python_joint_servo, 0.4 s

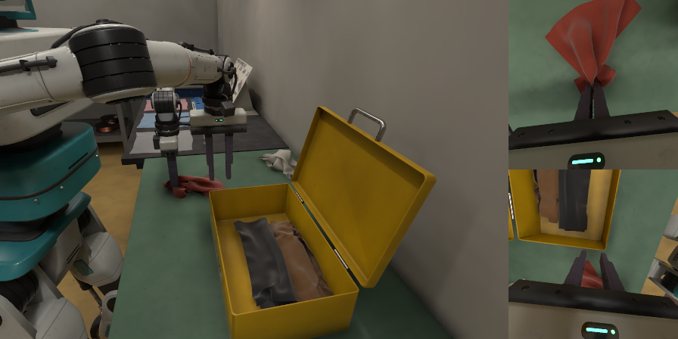R joints 103 -2 -103 76 106 -80 -27, 448 68 148, 0 0 -100, -98 -21 0, 31. L joints 73 62 -96 139 68 -83 -89, 285 219 33, 1 0 -100, 22 -98 0, 4. Torso joints 364. Base. Camera 521 -600 511, 2 89 -46, 100 -1 3
right.servo_j([1.792, -0.028, -1.800, 1.333, 1.842, -1.403, -0.468])
right.gripper.move(0.031)
left.servo_j([1.272, 1.078, -1.674, 2.419, 1.192, -1.442, -1.547])
left.gripper.move(0.004)
torso.move(0.364)
base.move(0.000, 0.000, 0.000)

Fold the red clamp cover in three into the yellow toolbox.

right.servo_j([1.788, -0.038, -1.796, 1.326, 1.838, -1.403, -0.482])
left.servo_j([1.269, 1.075, -1.674, 2.427, 1.191, -1.444, -1.536])
left.gripper.move(0.000)
